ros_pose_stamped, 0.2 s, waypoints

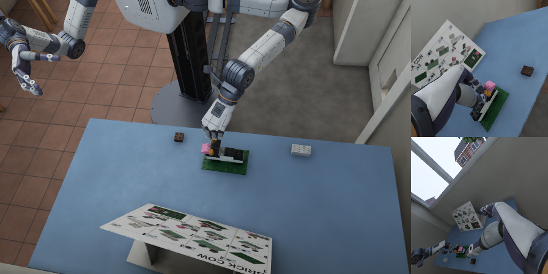R 538 -48 341, -19 96 -19, 98 19 -3, 96, tips 15 -12 123, 21 106 124, 4 106 125, -13 107 122, -28 104 102. L 407 443 140, 5 -2 -100, -98 20 -5, 3, tips 15 -32 125, 16 -56 126, 7 -44 74, -10 -40 66, -22 -39 59. Base. Camera 838 742 1002, -40 -31 -86, -48 87 -9
right_pose: {position: {x: 0.5385, y: -0.0477, z: 0.3409}, orientation: {x: -0.500, y: -0.589, z: -0.396, w: 0.496}}
right_gripper: {position: 0.0960}
right_thumb: {thumb_x: 0.0149, thumb_y: -0.0120, thumb_z: 0.1231}
right_index: {index_x: 0.0211, index_y: 0.1056, index_z: 0.1242}
right_middle: {middle_x: 0.0039, middle_y: 0.1063, middle_z: 0.1253}
right_ring: {ring_x: -0.0126, ring_y: 0.1067, ring_z: 0.1216}
right_little: {little_x: -0.0281, little_y: 0.1044, little_z: 0.1022}
left_pose: {position: {x: 0.4069, y: 0.4434, z: 0.1401}, orientation: {x: -0.631, y: 0.776, z: -0.023, w: 0.015}}
left_gripper: {position: 0.0026}
left_thumb: {thumb_x: 0.0153, thumb_y: -0.0323, thumb_z: 0.1247}
left_index: {index_x: 0.0163, index_y: -0.0560, index_z: 0.1259}
left_middle: {middle_x: 0.0066, middle_y: -0.0436, middle_z: 0.0738}
left_ring: {ring_x: -0.0098, ring_y: -0.0403, ring_z: 0.0656}
left_little: {little_x: -0.0216, little_y: -0.0390, little_z: 0.0593}
base: {forward: 0.0000, left: 0.0000, turn_left: 0.000}

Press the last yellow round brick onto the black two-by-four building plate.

left_pose: {position: {x: 0.4070, y: 0.4434, z: 0.1402}, orientation: {x: -0.631, y: 0.775, z: -0.023, w: 0.015}}
left_gripper: {position: 0.0000}
left_thumb: {thumb_x: 0.0153, thumb_y: -0.0373, thumb_z: 0.1247}
left_index: {index_x: 0.0163, index_y: -0.0557, index_z: 0.1259}
left_middle: {middle_x: 0.0058, middle_y: -0.0433, middle_z: 0.0733}
left_ring: {ring_x: -0.0098, ring_y: -0.0403, ring_z: 0.0658}
left_little: {little_x: -0.0211, little_y: -0.0390, little_z: 0.0586}
base: {forward: -0.0001, left: 0.0000, turn_left: 0.000}
